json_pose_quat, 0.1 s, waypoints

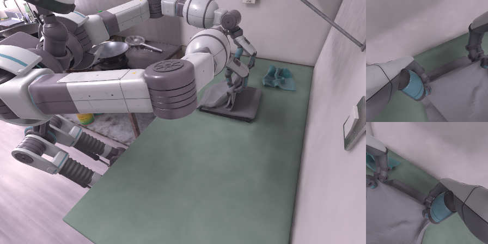R 795 152 155, -7 15 -99, 93 -35 -12, 3, tips 22 47 152, 30 70 154, 5 71 153. L 864 327 152, -15 -8 -99, -94 33 12, 2, tips 23 -50 152, 30 -72 154, 6 -72 154. Base. Camera 606 -677 697, -6 73 -68, 100 3 -5
{"right": {"position": [0.795, 0.152, 0.155], "rotation": [0.083, -0.820, -0.566, -0.016], "gripper": 0.003, "thumb": [0.022, 0.047, 0.152], "index": [0.030, 0.070, 0.154], "middle": [0.005, 0.071, 0.153]}, "left": {"position": [0.864, 0.327, 0.152], "rotation": [0.085, 0.577, -0.812, -0.011], "gripper": 0.002, "thumb": [0.023, -0.050, 0.152], "index": [0.030, -0.072, 0.154], "middle": [0.006, -0.072, 0.154]}, "base": [0.000, 0.000, 0.000]}

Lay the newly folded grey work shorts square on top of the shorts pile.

{"right": {"position": [0.804, 0.149, 0.149], "rotation": [0.083, -0.820, -0.566, -0.017], "gripper": 0.000, "thumb": [0.023, 0.061, 0.147], "index": [0.030, 0.060, 0.150], "middle": [0.006, 0.069, 0.152]}, "left": {"position": [0.872, 0.324, 0.144], "rotation": [0.087, 0.577, -0.812, -0.015], "gripper": 0.000, "thumb": [0.023, -0.061, 0.147], "index": [0.030, -0.062, 0.150], "middle": [0.006, -0.068, 0.151]}, "base": [-0.001, 0.000, 0.000]}
